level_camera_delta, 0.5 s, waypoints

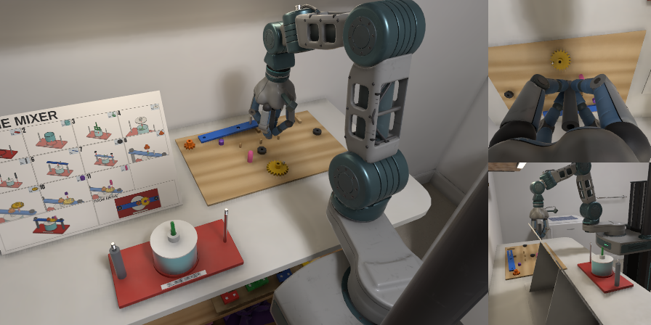R 109 592 811, 0 100 1, -90 -1 44, 13, tips 0 -16 156, 16 0 156, 0 16 156, -16 0 156. Base. Camera 736, 4 66 75, 100 -6 0

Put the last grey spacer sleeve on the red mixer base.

R432454321499493500487t500511494i482500490m500482490r517500491 B500500500
